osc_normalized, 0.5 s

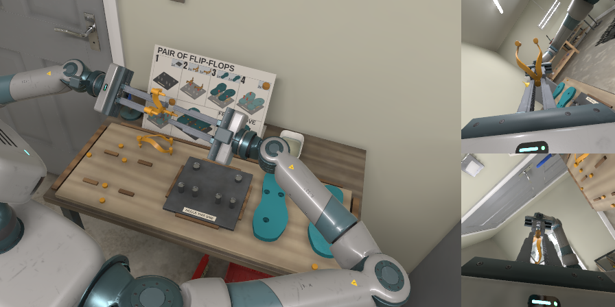R 521 -23 341, 1 100 0, -70 1 -71, 24. L 525 26 338, -1 -100 0, -71 0 -71, 16. Base. Camera -87 -398 978, 64 24 -73, 43 -90 9

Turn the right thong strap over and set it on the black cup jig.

[0.000, 0.000, 0.000, 0.000, 0.000, 0.000, 1.00, 0.001, -0.004, 0.000, 0.000, 0.000, 0.006, 1.00, 0.000, 0.000, 0.000]
